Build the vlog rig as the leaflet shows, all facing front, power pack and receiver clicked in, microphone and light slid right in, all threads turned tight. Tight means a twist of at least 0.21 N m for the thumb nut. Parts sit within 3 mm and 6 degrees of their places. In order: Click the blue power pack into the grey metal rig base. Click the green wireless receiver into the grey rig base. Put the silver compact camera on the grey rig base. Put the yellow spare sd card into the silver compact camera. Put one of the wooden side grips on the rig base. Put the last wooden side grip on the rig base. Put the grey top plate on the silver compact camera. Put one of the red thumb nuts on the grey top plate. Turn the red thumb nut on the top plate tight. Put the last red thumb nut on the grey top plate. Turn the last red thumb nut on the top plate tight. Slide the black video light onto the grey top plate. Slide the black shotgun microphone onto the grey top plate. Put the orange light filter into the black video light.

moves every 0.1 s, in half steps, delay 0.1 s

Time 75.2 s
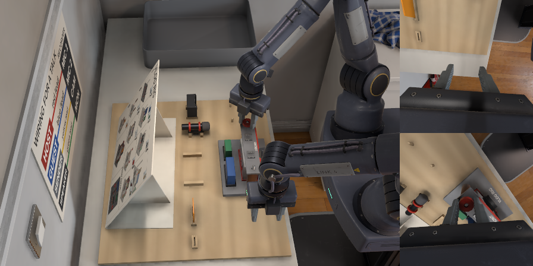C549 R534782501501600500583500444028e586670526 L539767410500600500600500505050e604670388

R500500500500462500500
R500500500500410500500
R502500500500386500500
R504498500498382500500
R504498500498380500500
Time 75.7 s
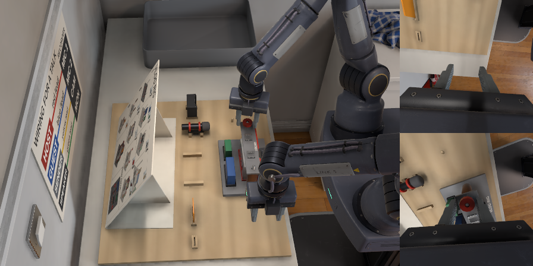C549 R534782501500600501600500491039e585671529 L539767410500600500600500505050e604670388

R502498502500380500500
R502498500500380500500
R502500500500380498500
R502500500500380498500e489512525
R502500500500384500500
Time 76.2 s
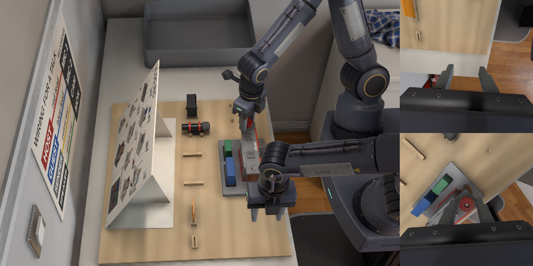C549 R534782501500600500550500587039e583673535 L539767410500600500600500505050e604670388

R502498500500382500500
R502498500500382500500
R500500500500384500500
R502500500500382500500
R502498500500384500500
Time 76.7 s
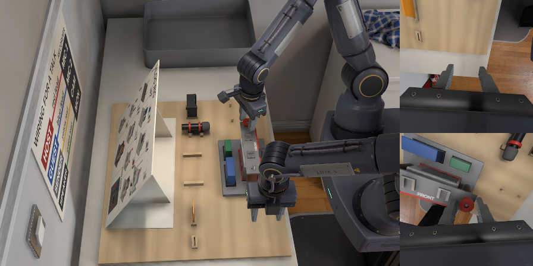C549 R534782501500600500444500583039e581676541 L539767410500600500600500505050e604670388

R502498502500382498500
R502500500500380498500e487516527
R502500500500380500500
R502500500500382500500
R502498500500382500500
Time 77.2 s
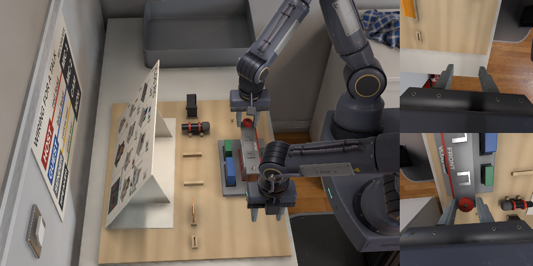C549 R534782501500600501401500485039e579679547 L539767410500600500600500505050e604670388

R502498500498382500500
R502500500498382500500
R502500500500380500500
R502498500500388500461e487524525
R502498500500420500500
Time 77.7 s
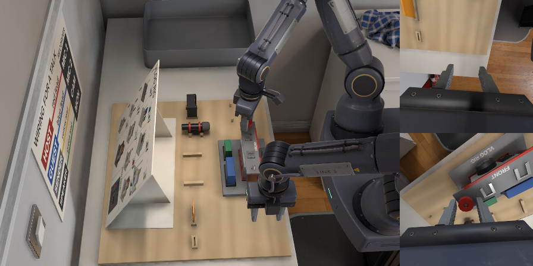C549 R534782501500600500470500405039e577684553 L539767410500600500600500505050e604670388

hold
R502500498500534500500
R502500500500590500500
R502500500500614500500
R502500498500618500500
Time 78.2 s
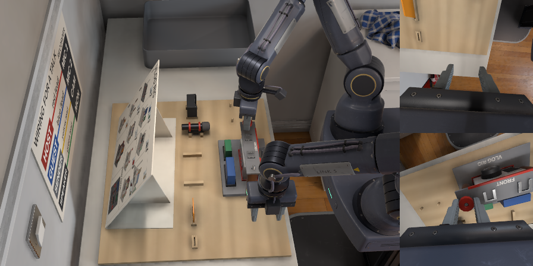C549 R534782501500600500472500404029e577684553 L539767410500600500600500505050e604670388

R502500498500620500500
R502500498500618500500
R502500498502620500500
R502500498502618500500
R500500498500616500500e505492482
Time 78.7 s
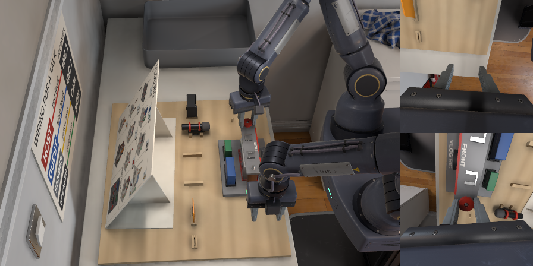C549 R534782501500600500401500484029e579679547 L539767410500600500600500505050e604670388

R500500498500620502500
R500500498500618502500
R500500498500616500500
R500500498500618500500
R498500498502616502500
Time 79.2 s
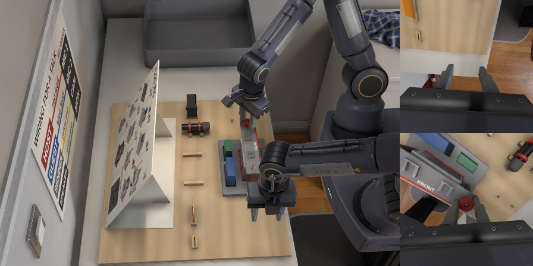C549 R534782501501600500442500582029e581676541 L539767410500600500600500505050e604670388

R498500498502620502500
R498500500500618502500
R498500500500618502500
R498500500502620502500e503492482
R500500500502618502500
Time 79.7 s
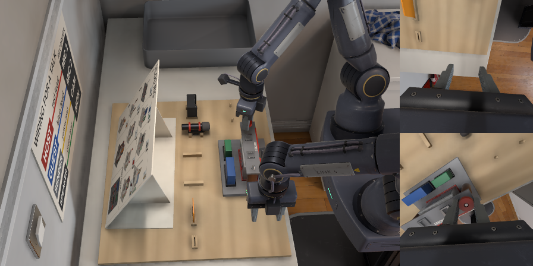C549 R534782501501600500549500587029e583673535 L539767410500600500600500505050e604670388

R500500500502620502500
R500500500502618500500
R500500500500618500500
R500500500500618500500
R500500502502608500500
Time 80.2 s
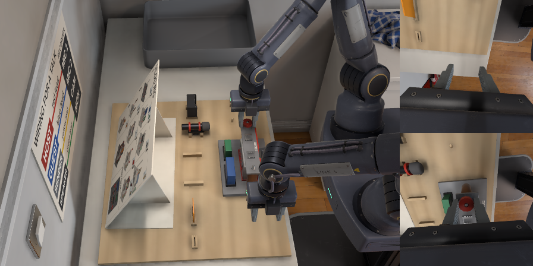C549 R534782500500600500600500493029e585671529 L539767410500600500600500505050e604670388

R502500502502568500500
R502500500500526500500
hold
hold
R502500500500508500510
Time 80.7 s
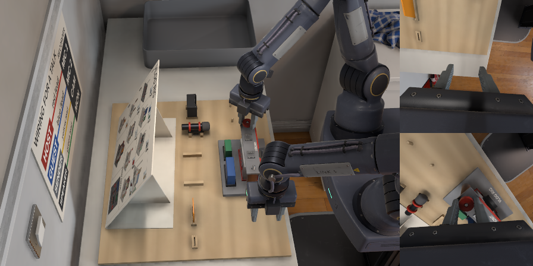C549 R534782501501600500583500444029e586670526 L539767410500600500600500505050e604670388

hold
R502500500500464500500
R502500500500410500500
R502500500500384500500
R502498502500382500500e492508532
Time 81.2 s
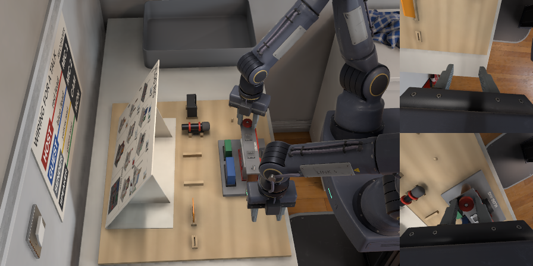C549 R534782500500600500595500470039e585671527 L539767410500600500600500505050e604670388

R502498502498380500500
R502498502498382500500
R502498500500384500500
R502500498500382500500
R502500500500380500500
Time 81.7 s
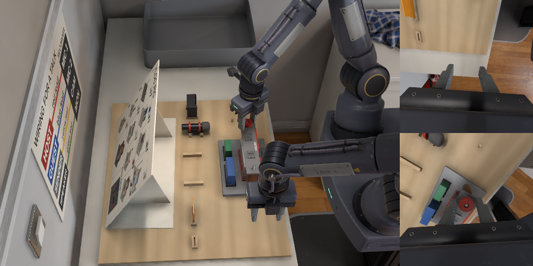C549 R534782501500600500569500573039e584673534 L539767410500600500600500505050e604670388

R502500502500382500500
R502498500500384498500
R502498500500382498500
R500498500500382500500
R502500500500382500500
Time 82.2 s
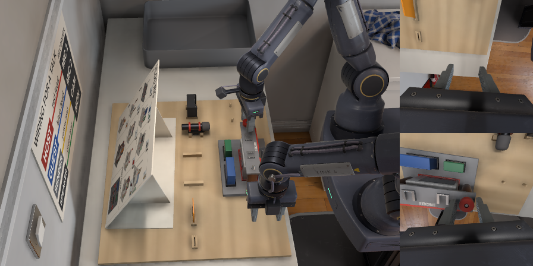C549 R534782501501600500464500593039e582675540 L539767410500600500600500505050e604670388

R502500500500382500500e489516525
R502500500500382500500
R502500500500384500500
R502498500500384500500
R502498500500382500500
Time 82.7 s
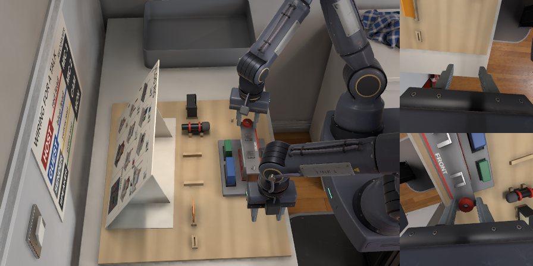C549 R534782501500600500400500508039e579679546 L539767410500600500600500505050e604670388

R502500500500384500500
R502500500500384498500
R502498500500382498500
R502498500498384500500e489522527
R502500500498388500461
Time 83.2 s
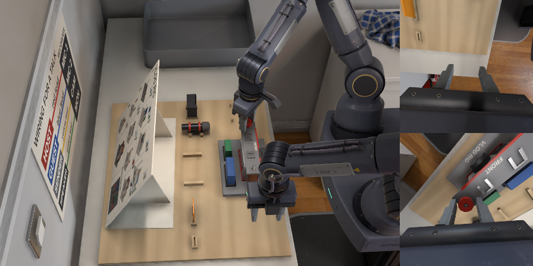C549 R534782501500600501450501413039e577683551 L539767410500600500600500505050e604670388

R502500502500422500500
R502498500500470500500
R502498498500534500500
R502498500500590502500
R502500500500614502500
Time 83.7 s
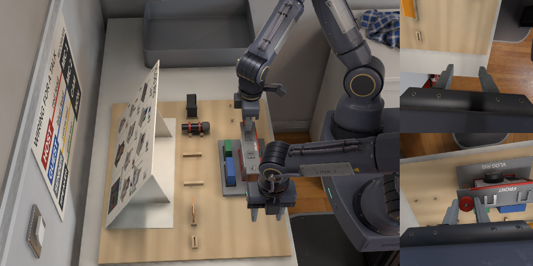C549 R534782501501600500493500400029e576685555 L539767410500600500600500505050e604670388

R502500500500616500500
R502500500500620500500
R502500498500620500500
R500500498502618500500e505490482
R500500498502616500500
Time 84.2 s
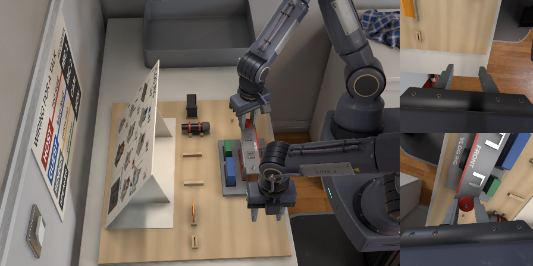C549 R534782501500600500408500462029e579680548 L539767410500600500600500505050e604670388

R500498498500620500500 L502498500
R500498498500618502500
R500498498500618502500
R500498498500618502500
R500498498500616502500
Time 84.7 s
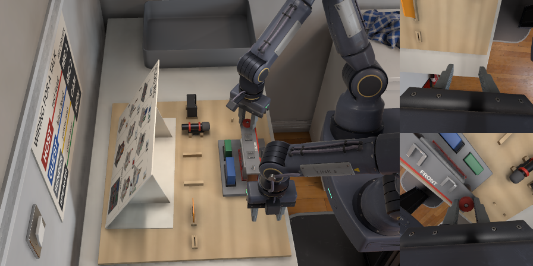C549 R534782501500600500426500567029e581677542 L539767410500600500600500505050e604670388

R500498500500618502500
R500498500502620502500
R500498500502616500500
R500498500502620500500
R500498500502618502500
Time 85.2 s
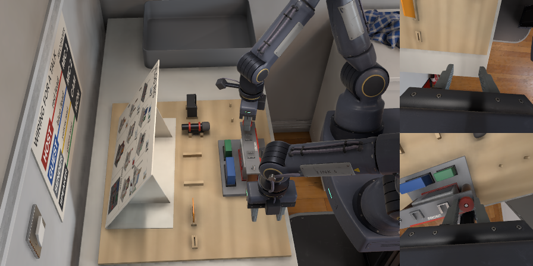C549 R534782501501600500528500596029e583674536 L539767410500600500600500505050e604670388

R500498500502616502500e503494482
R500498500502618500500
R500498500500620500500
R500498500502620500500
R500498500502620500500
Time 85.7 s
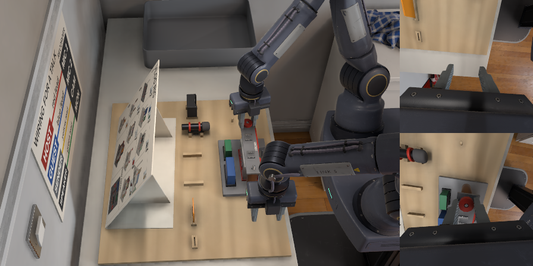C549 R534782501500600500599500517029e584672531 L539767410500600500600500505050e604670388

R500498500500608500500
R500498500500568500500
R500498500500522500500
hold
hold
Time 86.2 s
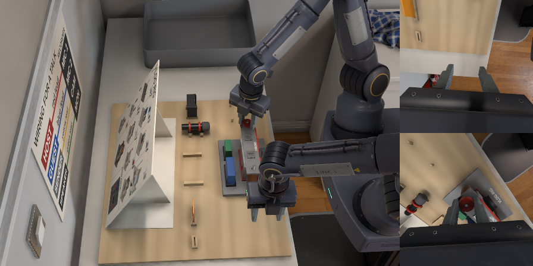C549 R534782501501600500583500444029e585670526 L539767410500600500600500505050e604670388

R502498500500510500510
hold
R502498500500462500500
R502500500500408500500
R502500500500386500500
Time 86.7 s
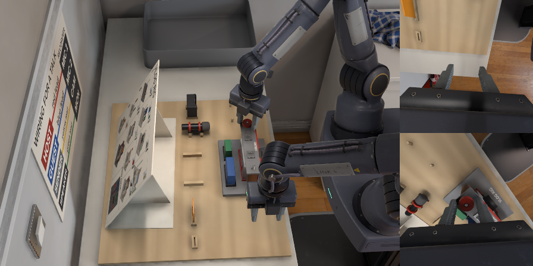C549 R534782500500600500587500451039e585670526 L539767410500600500600500505050e604670388

R502498502500382500500
R502498502500382500500
R502500500498380500500e488510529
R502500500500384498500
R502500500500382498500
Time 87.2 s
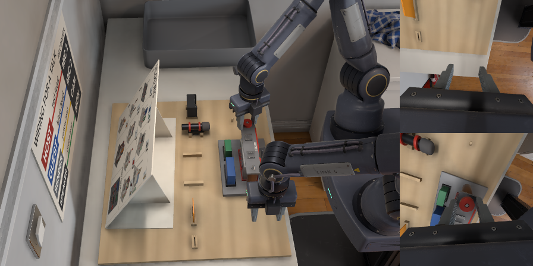C549 R534782501500600500583500556039e584672533 L539767410500600500600500505050e604670388

R502498500500380500500
R502498500500380500500
R502498500500382500500
R502500500498384500500
R502500500500382498500
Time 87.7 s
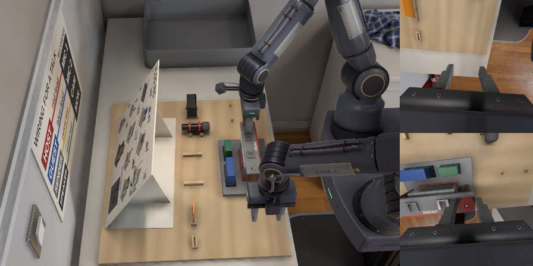C549 R534782500500600500485500599039e582674539 L539767410500600500600500505050e604670388

R502498500500382500500
R502498500500380500500e491516526
R502500502500384500500
R502500502500384500500
R502498500500384500500
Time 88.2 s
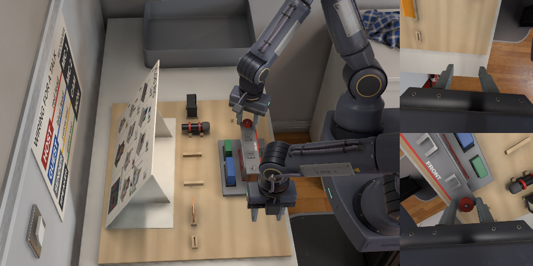C549 R534782501500600500404500529039e580678545 L539767410500600500600500505050e604670388

R502498498500380500500
R502500500500380500500
R502500500500384500500
R502498500500382500500e487522525
R502498500500380500500
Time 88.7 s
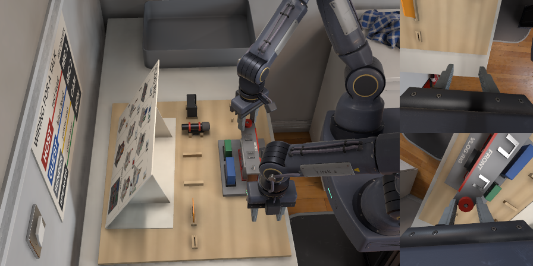C549 R534782501500600500431500427039e578682550 L539767410500600500600500505050e604670388

R502500500500390500461
R502500500500424500500
R502500500500468500500
R502498500500534500500
R502498500500590500500
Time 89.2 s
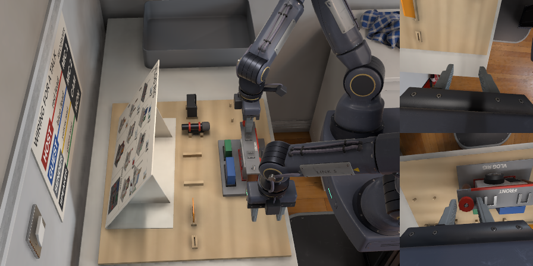C549 R534783501500600500505500400038e575686555 L539767410500600500600500505050e604670388

R502498500500616500500
R502498500500618500500
R502498498500618500500
R502498498500620500500
R502498498502620500500e505488482
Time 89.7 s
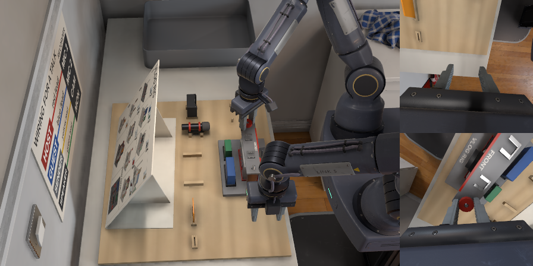C549 R534783501500600500419500441029e578681549 L539767410500600500600500505050e604670388

R500498498502620500500
R500498498500616500500
R500498498500618502500
R500498498500620502500
R500498498500618502500
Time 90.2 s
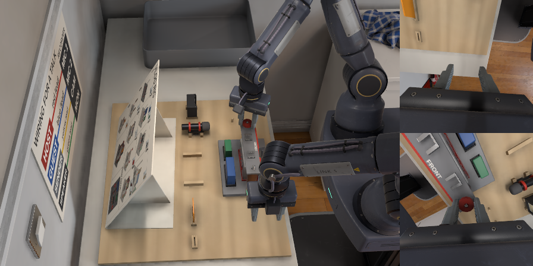C549 R534783501501600500412500548029e580677544 L539767410500600500600500505050e604670388

R500498498502618502500
R500498500502618502500
R500498500502620502500
R500498500502620502500
R500498500502616500500
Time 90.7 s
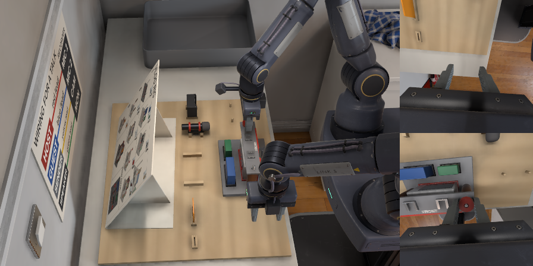C549 R534783501500600500506500600029e582674538 L539767410500600500600500505050e604670388

R500498500502618500500e503494482
R500498500502618500500
R500498500502620500500
R500498500502620500500
R500498500502620500500
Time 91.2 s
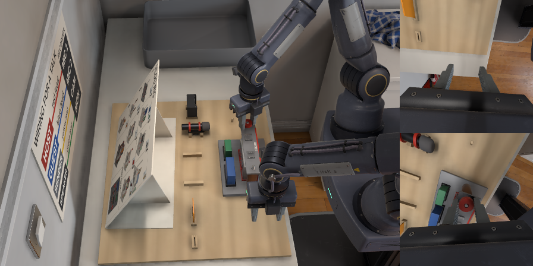C549 R534783501500600500592500539029e584672532 L539767410500600500600500505050e604670388

R500498500502616500500
R500498500502612500500
R500498500500570500500
R502498500500522502500
hold
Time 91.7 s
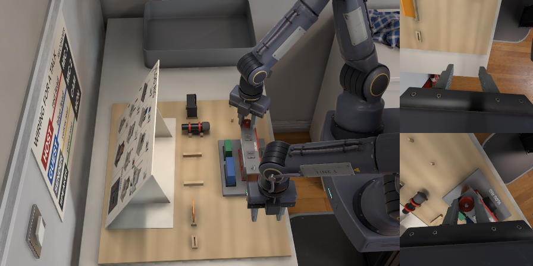C549 R534783501501600500584499446029e585670526 L539767410500600500600500505050e604670388

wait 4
R502496500
hold
hold
R502496500500510500510
hold
